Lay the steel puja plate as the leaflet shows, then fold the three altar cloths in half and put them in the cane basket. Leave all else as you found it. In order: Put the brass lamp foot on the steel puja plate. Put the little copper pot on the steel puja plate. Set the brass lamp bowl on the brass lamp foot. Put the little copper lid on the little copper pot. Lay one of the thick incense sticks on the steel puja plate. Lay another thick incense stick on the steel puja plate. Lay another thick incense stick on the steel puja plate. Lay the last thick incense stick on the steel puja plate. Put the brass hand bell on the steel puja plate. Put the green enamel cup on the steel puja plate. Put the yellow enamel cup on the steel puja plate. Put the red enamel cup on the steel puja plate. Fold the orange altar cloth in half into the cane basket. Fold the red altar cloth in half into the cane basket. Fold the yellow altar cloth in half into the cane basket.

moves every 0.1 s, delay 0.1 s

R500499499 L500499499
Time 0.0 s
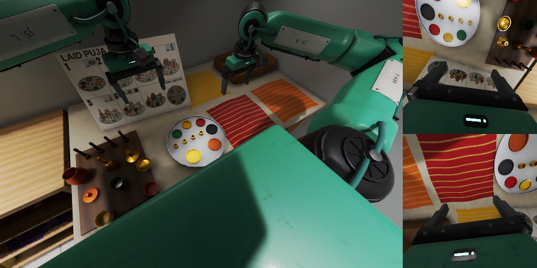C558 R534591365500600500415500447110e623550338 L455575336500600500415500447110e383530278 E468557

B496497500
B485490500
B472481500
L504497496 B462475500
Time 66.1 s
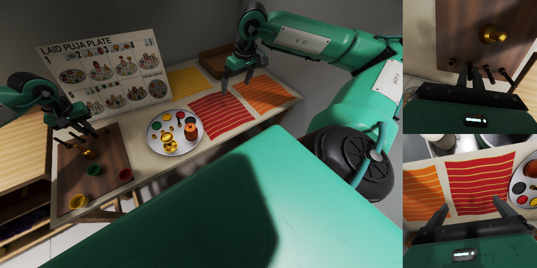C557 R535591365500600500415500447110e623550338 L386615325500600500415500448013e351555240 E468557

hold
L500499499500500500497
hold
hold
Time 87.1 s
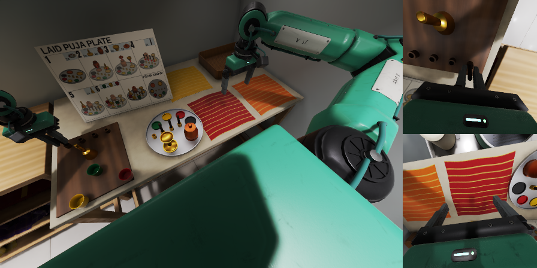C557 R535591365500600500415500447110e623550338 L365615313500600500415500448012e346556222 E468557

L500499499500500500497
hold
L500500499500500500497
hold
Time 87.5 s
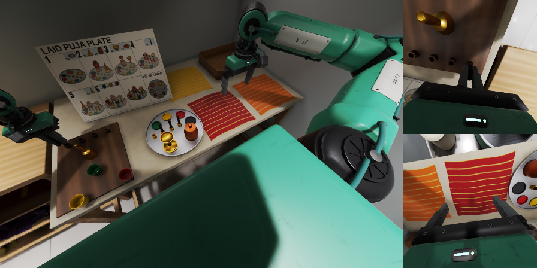C557 R535591365500600500415500447110e623550338 L365615313500600500415500448009e346556222 E468557

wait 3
L500492499
L501484499
L503478500e501489503
L507476502
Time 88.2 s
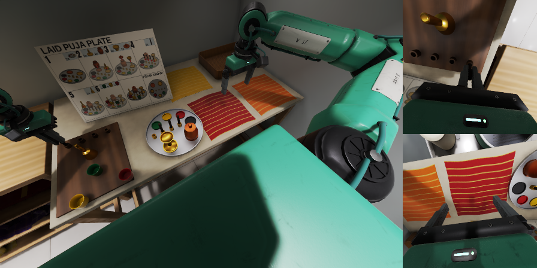C557 R535591365500600500415500447110e623550338 L365611313500600500415500447009e346554222 E468557

L520478506
L533482510
L538489512
L538495512
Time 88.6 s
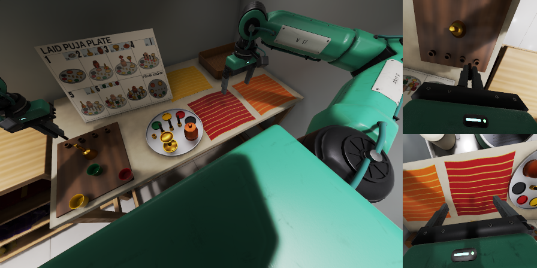C557 R534591365500600500415500447110e623550338 L377602317500600500415500448009e348550230 E468557

L538498511
L538499510
L538499510e509498525
L538499509e510497525
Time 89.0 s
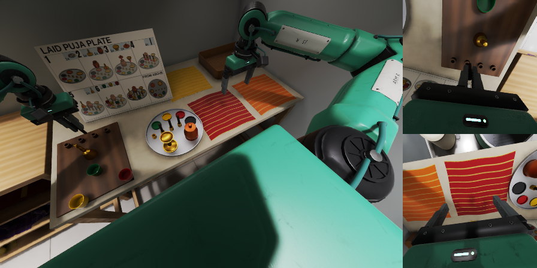C558 R535591365500600500415500447110e623550338 L394602323500600500415500448009e352550240 E468557

L539500506e510497523
L539500504
L540499502
L540501501
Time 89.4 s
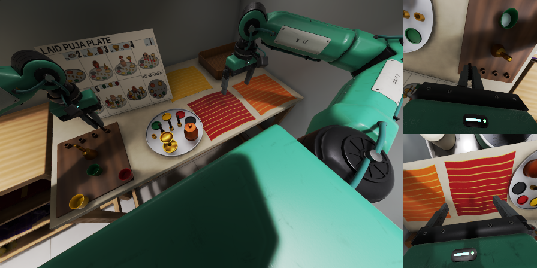C558 R535591365500600500415500447110e623550338 L409602325500600500415500447009e356549251 E468557

L540502499
L540502498
L540502498
L540502498
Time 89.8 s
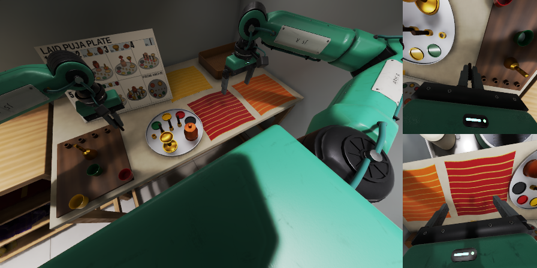C558 R534591365500600500415500447110e623550338 L427603325500600500415500447009e363549261 E468557

L538503498
L535504498
L530508498
L524511498
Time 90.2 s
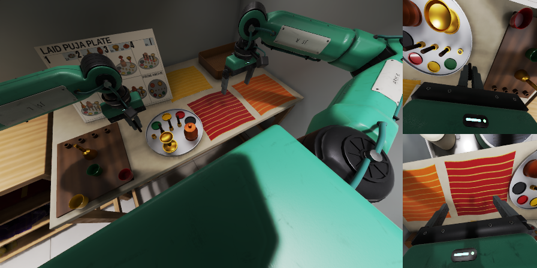C558 R534591365500600500415500447110e623550338 L444606325500600500415500447009e370550270 E468557

L516511498
L510509498
L505505498
hold
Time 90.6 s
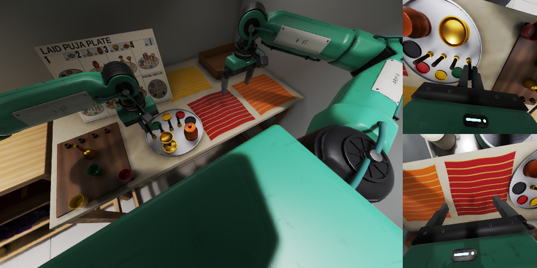C558 R534591365500600500415500447110e623550338 L449610325500600500415500448009e373553273 E468557

hold
hold
L500500500
L500501500
L500501500
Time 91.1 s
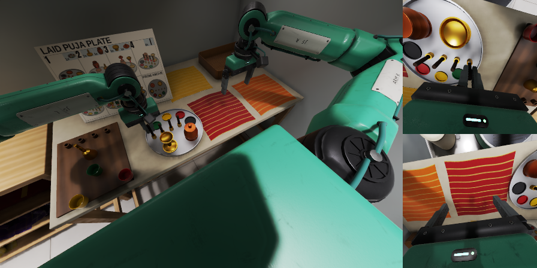C558 R534591365500600500415500447110e623550338 L449610325500600500415500448009e373553273 E468557

L500501499
hold
hold
hold
L499501499
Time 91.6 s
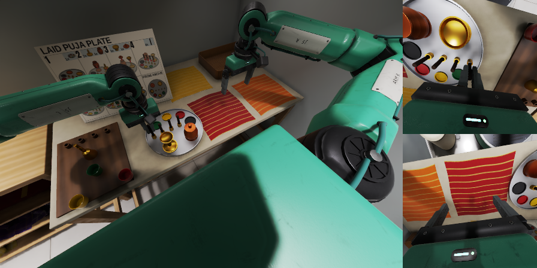C558 R534591365500600500415500447110e623550338 L450611325500600500415500448009e373553273 E468557

L499502499
L500503499
L500502499
L500501499
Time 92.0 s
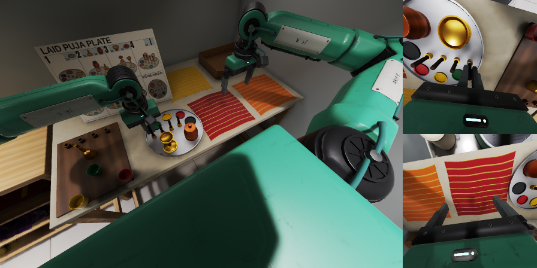C558 R534591365500600500415500447110e623550338 L449612325500600500415500448009e373554273 E468557

hold
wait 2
L500503498
L500507498
L499509499
